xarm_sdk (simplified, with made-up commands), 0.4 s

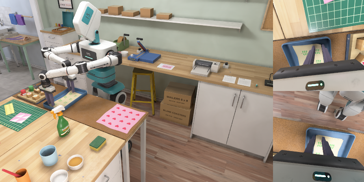R 318 -94 905, 0 0 -100, -22 97 0, 30. L 551 -41 905, 0 0 -100, 22 -97 0, 30. Base. Camera 1173 1419 1837, -66 -56 -50, -64 76 -2
right.set_servo_cartesian([317.8, -94.3, 905.0, 179.9, 0.2, -167.0])
right.set_gripper_position(198)
left.set_servo_cartesian([551.4, -41.4, 905.2, -180.0, 0.0, 12.9])
left.set_gripper_position(198)
base.move(0.0, 0.0, 0.0)

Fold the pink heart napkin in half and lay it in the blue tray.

right.set_servo_cartesian([318.7, -94.3, 913.3, 180.0, 0.1, -167.1])
left.set_servo_cartesian([551.4, -41.3, 913.7, -180.0, -0.1, 12.9])
